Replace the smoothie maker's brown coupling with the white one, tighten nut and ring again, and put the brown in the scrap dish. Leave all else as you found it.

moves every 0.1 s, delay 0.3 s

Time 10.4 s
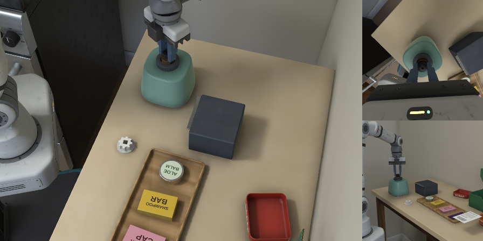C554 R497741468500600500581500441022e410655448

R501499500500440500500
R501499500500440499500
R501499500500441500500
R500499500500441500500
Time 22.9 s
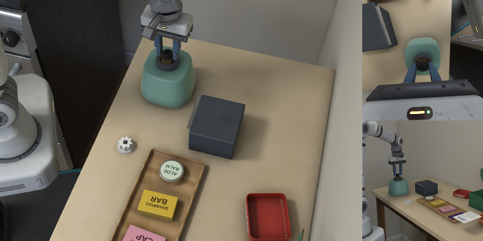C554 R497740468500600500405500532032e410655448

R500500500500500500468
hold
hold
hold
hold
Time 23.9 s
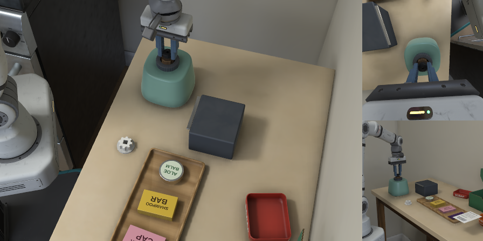C554 R497741469500600500405500531022e410655448

R501499500500440500500
R501499500500440500500
R501499500500439499500
R501499500500440499500
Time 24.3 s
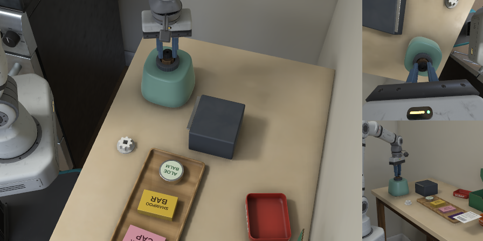C554 R497741469500600500404500472022e410655448

R501499500500440499500
R501499500500440499500
R501499500500439499500
R501499500500439499500
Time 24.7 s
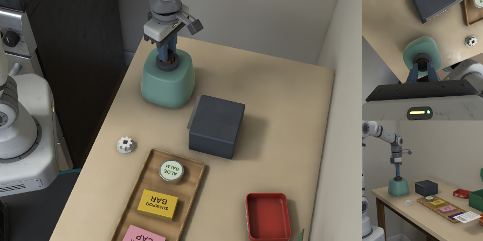C554 R497741469500600500457500410022e410655448

R501499500500439499500
R501499500500440499500
R501499500500440499500
R501499500500440499500
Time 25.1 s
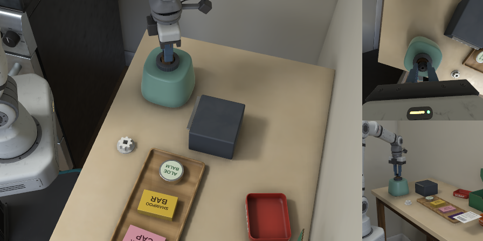C554 R497741469500600500538500408022e410655448

R501499500500439500500
R501499500500439500500
R501499500500439499500
R501499500500440500500
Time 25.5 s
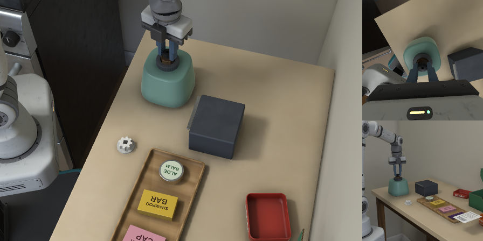C554 R497741468500600500594500466022e410655448

R500499500500440500500
R500499500500440500500
R500499500500439500500
R500499500500439500500
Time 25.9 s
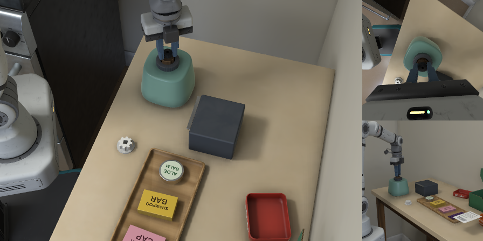C554 R497741468499600500588501548022e410655448

R500499500500443500500
R500499500501463500500
hold
R500499500500497500500
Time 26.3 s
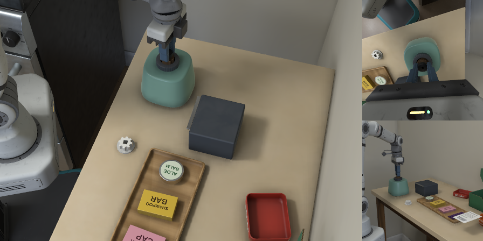C554 R497741469500600500523501597022e410655448

hold
hold
R500500500500501500510
hold
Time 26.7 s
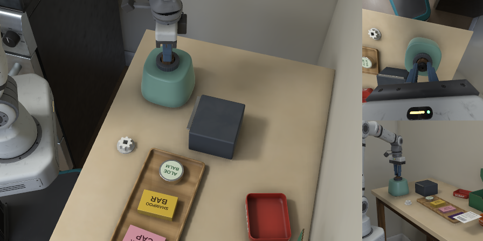C554 R497741469500600500500500600022e410655448

hold
hold
hold
hold
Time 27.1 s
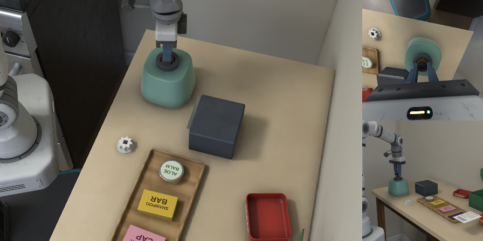C554 R497741469499600500501500600030e410655448

R500499500500512500500
R500499500500534500500
R500500500500552500500
R500500500500560500500
R500500500500561500500
